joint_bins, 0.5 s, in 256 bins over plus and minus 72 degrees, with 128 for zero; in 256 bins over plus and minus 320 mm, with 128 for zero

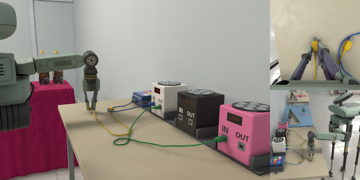R joints -78 103 81 103 85 96 -94, 683 242 36, 7 16 -98, 93 -38 1, 16. Torso joints 529. Base. Camera 8 -753 340, 70 69 -18, 71 -71 0

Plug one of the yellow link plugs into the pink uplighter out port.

137 139 113 120 115 139 145 0 128 128 128 128
